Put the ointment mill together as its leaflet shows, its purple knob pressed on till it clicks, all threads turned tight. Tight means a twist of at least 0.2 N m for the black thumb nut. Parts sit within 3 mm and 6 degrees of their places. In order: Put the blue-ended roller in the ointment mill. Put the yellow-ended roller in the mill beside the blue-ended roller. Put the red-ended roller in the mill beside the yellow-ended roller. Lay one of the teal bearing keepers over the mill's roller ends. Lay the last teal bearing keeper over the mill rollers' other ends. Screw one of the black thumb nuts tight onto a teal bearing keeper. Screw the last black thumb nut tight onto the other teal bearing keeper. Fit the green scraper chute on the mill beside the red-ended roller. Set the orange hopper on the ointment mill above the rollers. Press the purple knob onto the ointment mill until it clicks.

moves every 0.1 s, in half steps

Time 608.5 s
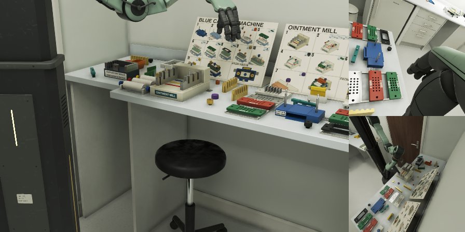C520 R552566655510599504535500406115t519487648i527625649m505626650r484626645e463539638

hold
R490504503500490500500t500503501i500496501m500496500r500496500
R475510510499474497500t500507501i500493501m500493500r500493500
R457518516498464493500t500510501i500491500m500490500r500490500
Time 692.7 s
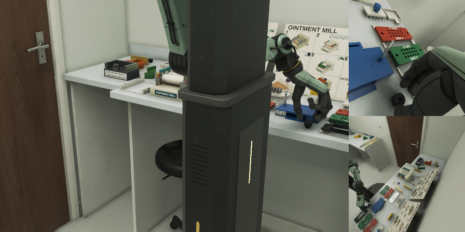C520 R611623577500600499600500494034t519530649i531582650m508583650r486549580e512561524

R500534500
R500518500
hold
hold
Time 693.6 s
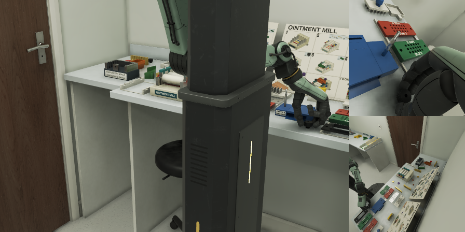C520 R611628577500600500600500494024t519535649i531577650m508579650r486549580e512561524

Rt500504500i500495500m500496500
Rt500501500i500498500m500495500
Rt500499500i500501500m500495500
Rm500495500
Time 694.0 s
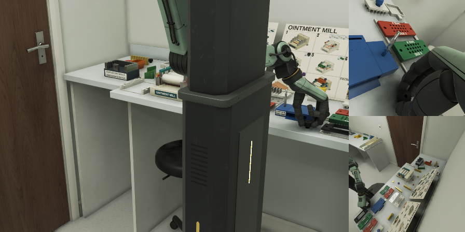C520 R611628577500600500600500494020t519536649i531575650m508574650r486549580e512561524

Rt501505499i500497499m500500499
Rt501511498i499494499m500499499r500500497
Rt501510498r500500496
Rm499497499
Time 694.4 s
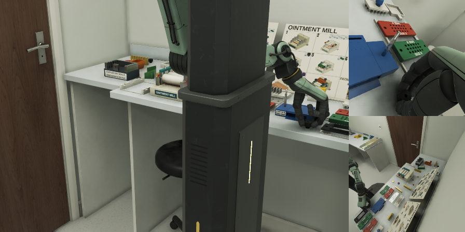C520 R611628577500600500600500494017t519538649i531574650m509574650r486549577e512561524

Rt501509497i499494498m499496498r500500497
Rt501511497m500495498r500500497
Rr500500497
Rr500501497
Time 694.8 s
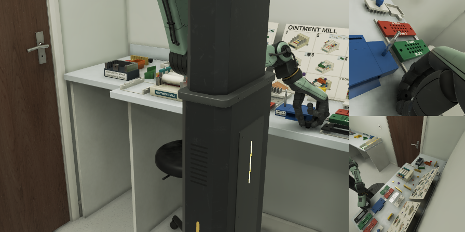C520 R611628577500600500600500494016t519538649i531574650m508573649r486549573e512561524

R500496500r500501497
R500476500
R499452502r500501497
R494422504501494496500
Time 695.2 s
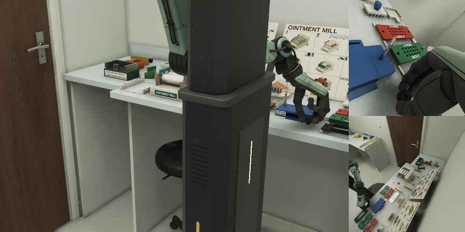C520 R611622577500600500600500495017t519538649i531574650m509573649r486550570e512562523

R487402510505484491500t500511497i499494498r500501498
R471396521509474482500t500512497i499493498r500501498
R452404535514464475500t501513496m499495498r500501499
R432424553512456475500t501515496i499492498m499494498
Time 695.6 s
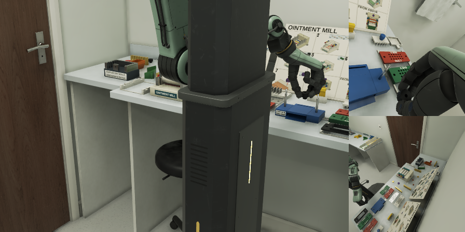C520 R606601582512599507598487513016t519538648i531574650m508573649r486551567e503564518

R420448568511450476500
R415472576506444483500
R413490580498440489500m500493497
R414498585495436492500
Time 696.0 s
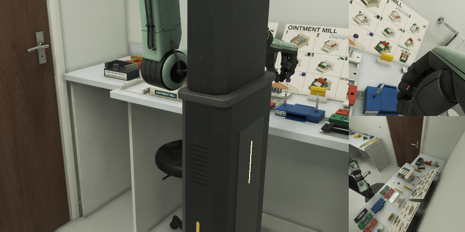C520 R588593598521596517583473550015t519539648i531574650m508574650r486552567e494565511

R412502584494432493500
R412502584494430493500
R413502582494430493500
R413502582494430493500
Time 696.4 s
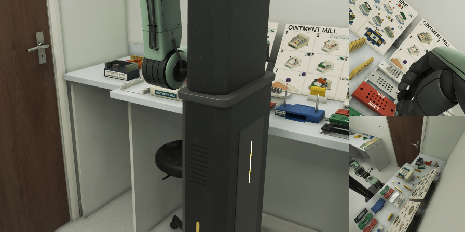C520 R569593617517596521546473585015t519539648i531573650m508573649r486552567e495565513

R413502582495430492500
R412500584497430490500
R412500584497434492500
R412500584493438495500
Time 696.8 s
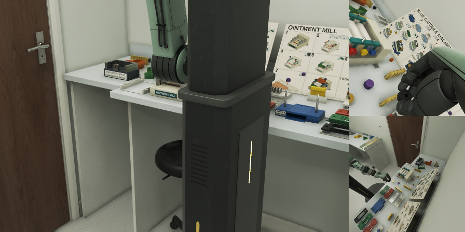C520 R550593635513596524496476597015t519539648i531573650m508573649r486552567e501563523

R414500585490440498500
R418500584482448502500
R422500581474454505500
R426502576473462509500
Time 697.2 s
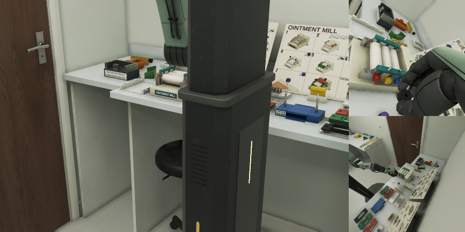C520 R532594652505599515459489590015t519539648i531573650m508573649r486552567e508557543

R430504571476470508500
R438510562481476505500t502514496i498492497
R450514547490484505500
R468514528495492502500
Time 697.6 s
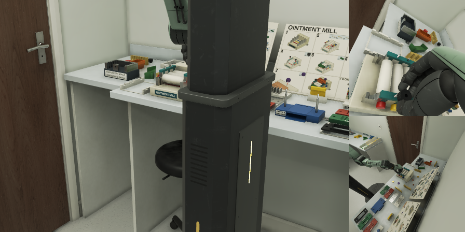C520 R518596665500600500443500582015t519539648i531573650m508573649r486552567e510546563

R485508511
R497502501502500501500
hold
hold
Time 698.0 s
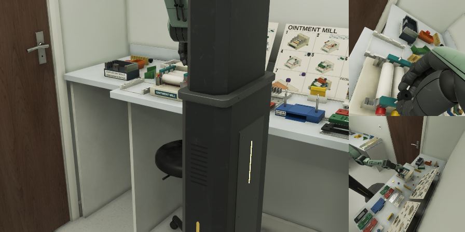C520 R517597667499600500442500581016t519539648i531573650m508573649r486552567e510545564

R502506501
R501512503502500501500
R502514501
R502516501
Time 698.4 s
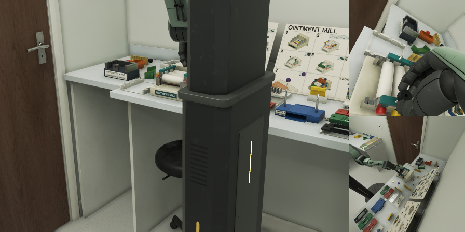C520 R517599667499600501442499581016t519539648i531573650m508573649r486552567e510546564

R500516500
R498514499
R500508500
hold
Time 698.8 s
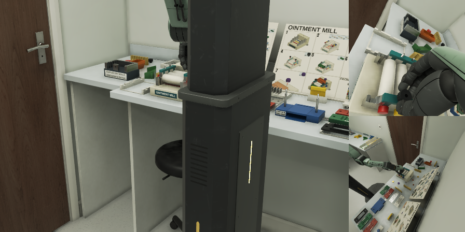C520 R517602667499600501442499581015t519539649i531573650m508573649r486552567e510546564

hold
R500502500498528499500t503520494i498489497m500492497
R500502500498556499500t503521493i498488496m500491496
R500502500501564498500
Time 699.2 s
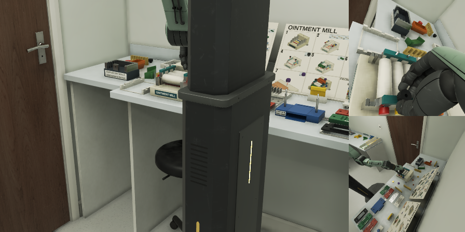C520 R517602667499600500459500591015t519539649i531573650m508573649r486552567e507549560

R500502500501562498500t502521493
R500502500500562500500
R500502500500562500500
R500502500501560498500
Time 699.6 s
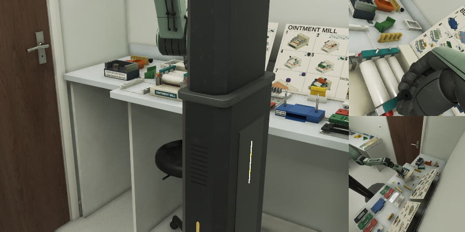C520 R517602667499600500505500600015t519539648i531573650m508573649r486552567e501554553

R500502500501560498500
R500502500498560499500
R500502500498560499500
R501502498500562500500
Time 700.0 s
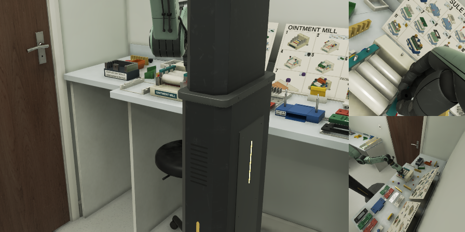C520 R516602667499600500548500587015t519539648i531573650m508573649r486552567e496554553

R501502498500562500500
R500502500498564499500
R500502500498568499500
R501500498498556499500
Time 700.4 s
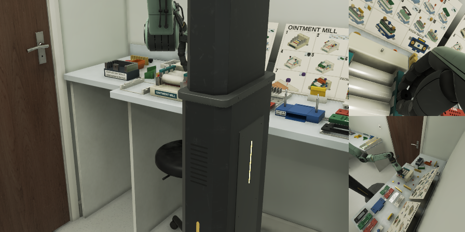C520 R516602667499600501584500554015t519539648i531573650m508573649r486552567e491550561

R501500498499528497500
hold
hold
R501502498499498502500t502517495i498490497m499493498
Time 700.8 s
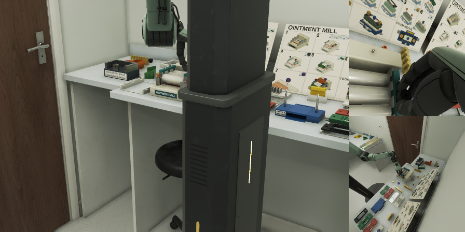C520 R516602667500600501590499543015t519539648i531573650m508573649r486552567e490548564

R501500498500498500500t501507498i499496499m500497499
R500496500503500493500t500499500i500501500m501500500
R502492501508500484500m500501500
R505490504510500480500i500501500
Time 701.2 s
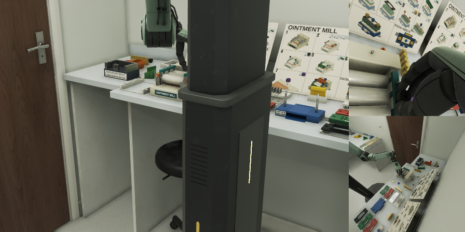C520 R517601667506600503590493543019t519535649i531574650m509573649r486552567e489549562

R508492507510498480500t500501500i500501500m500502500
R511496517506494490500t500501499i500503500m500503500
R511498528499488502500t500500498i500506500m500507500r500499503
R516500532496486509500t502500498i500508500m500508500r500498507
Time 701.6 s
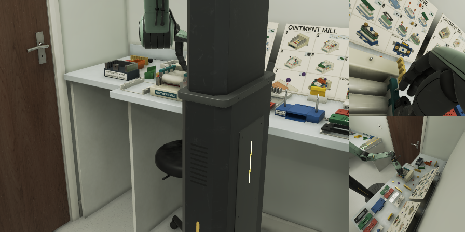C520 R518600670513599507587485546033t517525650i531577650m508577649r486551568e488549562

R521502529495486513500t503504498r500497508
R526500523492484514500t503508498r500498507
R528498515492484514500t501511498r500499505
R531496503494486510500t497513498
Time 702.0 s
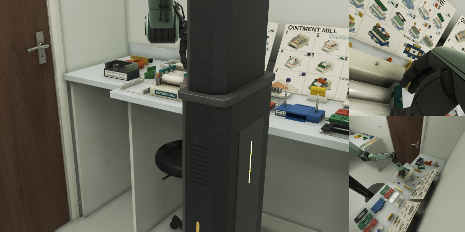C520 R521601675503600502583496556041t525523648i531583650m508583649r486548578e493546567

R531496493495484507500t494511498r500500502
R521498480499484502500t491508499
R506500472503484497500t491502500
R493502474507484492500t494498501
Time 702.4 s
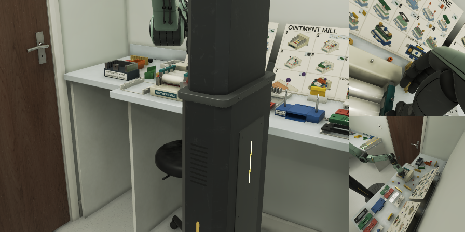C520 R526600672501600502577498564028t519536646i531583650m508583649r486548579e496549563

R483502478511484489500t497496501
R474502484511486489500t499494502
R472500489511486489500t501493502
R469500497509484493500t503492502
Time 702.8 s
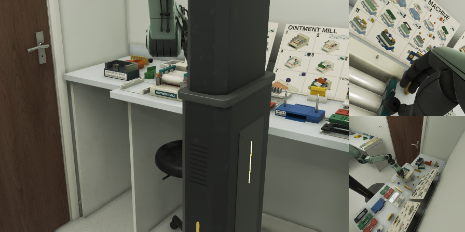C520 R523600669508599509570488571030t514535647i531583650m508583649r486548579e493555552

R470500506506486496500t505493502
R476500518501486498500t507495501
R483502528497486503500t508498501
R492502531493486508500t509502500
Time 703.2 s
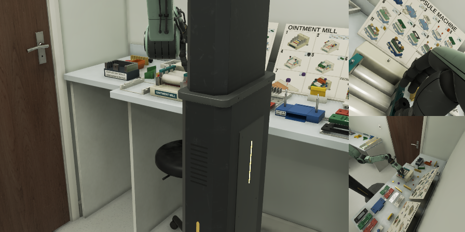C520 R517600671510599512560485579042t516522649i531583650m508583649r486548579e492555552

R503502531490486509500t507505500
R512498530487486510500t504507499
R518496526487486510500t501509499
R524496516491486507500t498510498
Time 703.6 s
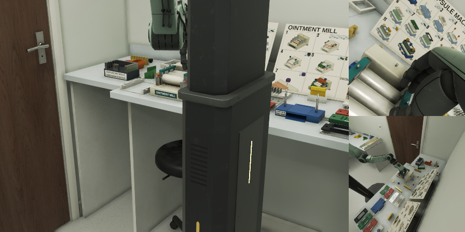C520 R518601676502600503552496585040t526524650i531583650m508583649r486548579e496550561

R528496506494484504500t495509498
R524498492499484502500t493506499
R521498480505486498500t490501500
R507502471508486495500t491497500
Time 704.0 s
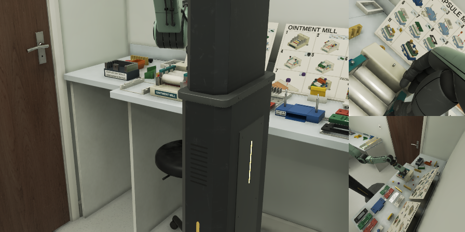C520 R522600677500600502544498590028t524536647i531583650m508583649r486548579e499550560

R495504468513484494500t493493501
R486504471515484495500t496490502
R479502477515486495500t499488502
R473502485512486496500t501489502
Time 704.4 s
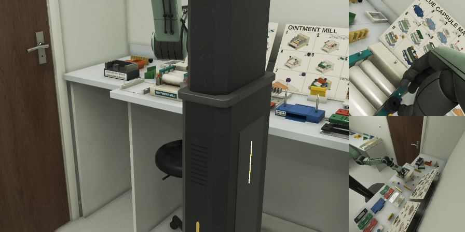C520 R522600671504599512534488593031t514534647i531583650m508583649r486548579e498556549

R470500495507486498500t504492501
R472502506500486500500t506496501
R476502517495486502500t506499501
R485502522490486503500t504502500
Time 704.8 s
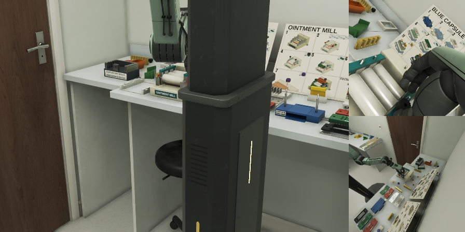C520 R515601671504599515522485596043t517521649i531583650m508583649r486548579e497556548

R492502527488486504500t504505500
R501498530486486503500t503508499
R508496529484486502500t501509499
R516496525489486502500t498511499
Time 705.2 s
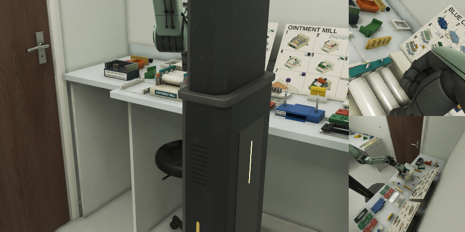C520 R514601676500600504512496599041t525523649i531583650m508583649r486548579e499551559

R524496516493486502500t495510499
R530498501498486499500t493507499
R528498487504484500500t491502499
R518502475511484500500t492497500
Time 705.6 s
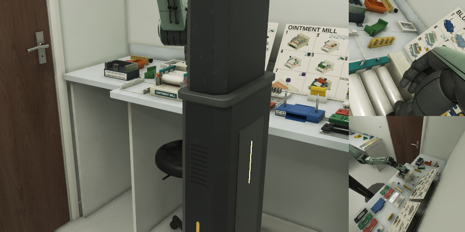C520 R518600678500600503501497600027t522537647i531583650m508583649r486548579e503548562

R510506469515486501500t494494501
R500506468516486502500t497491501
R491504469515486501500t500488502
R484502475513486501500t503488502
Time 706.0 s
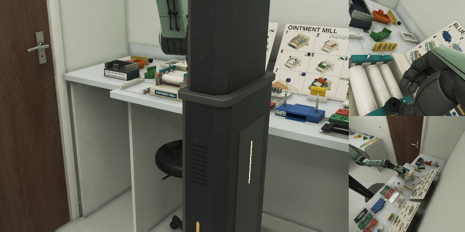C520 R519600672499599514490486599031t512533647i531583650m508583649r486548579e503554553

R478502479508488501500t506490502
R483502478504492501500t508495501
R489498479t507499501
R497500486t503503500
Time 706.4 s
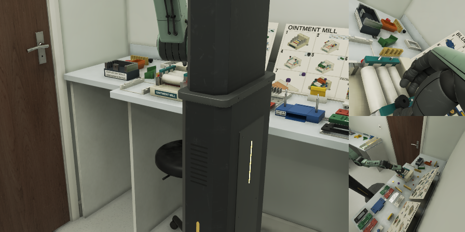C520 R516600668497598518484482597041t520524649i531583650m508583649r486548579e502556547

Rt500504500
R503500499t499504499
hold
hold
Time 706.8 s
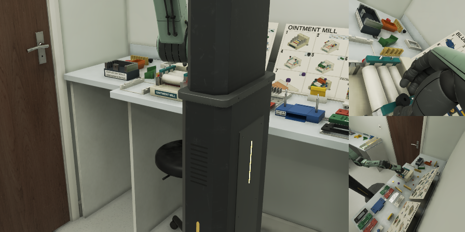C520 R516600667497598518484482597036t519528649i531583650m508583649r486548579e502557547

hold
R500500506
R499500513498500499500
R490500515496494500500
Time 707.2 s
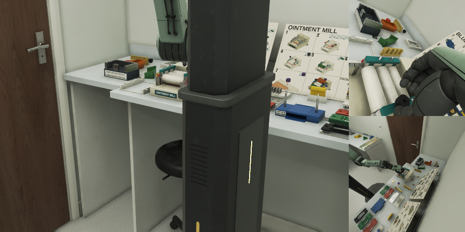C520 R516600669497598517484483597036t519528648i531583650m508583649r486548579e502556548

R479502515494488500500
R476502517490486498500
R479502522486486497500t502505500
R485502527486486497500t502507500
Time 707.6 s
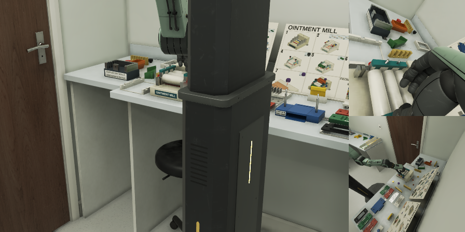C520 R512601671497600509475491596042t520522649i531583650m508583649r486548579e503552556

R492500531487486495500t500509499
R504498529489486496500t498510499
R514496525493486497500t496509499
R523496513498486499500t494505499
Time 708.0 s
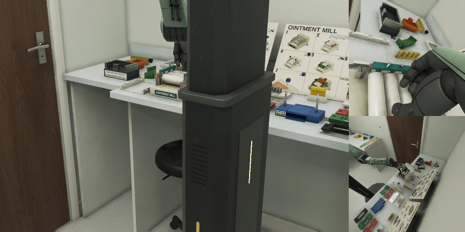C520 R511601677499600500465500593031t524533648i531583650m508583649r486548579e505545567

R527498502504486501500t493501500
R524502488509486504500t495497500
R519504477513486505500t497494501
R513504471512486507500t498491501
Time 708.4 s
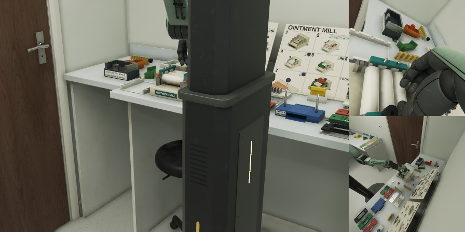C520 R516600676497600506455493589025t517539647i531583650m508583649r486548579e509545566

R508504469512486509500t500488502
R500504468510486508500t503486502
R489504468509486505500t506487502
R479500477503486503500t508491502
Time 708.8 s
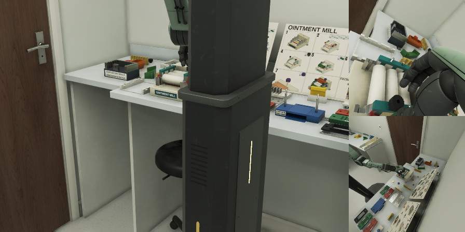C520 R516600671492599514446484583038t514526648i531583650m508583649r486548579e510548560

R473502485497486501500t508496501
R472502500493486495500t505501500
R474504507490486492500t500505499
R478500513488488491500t498506499
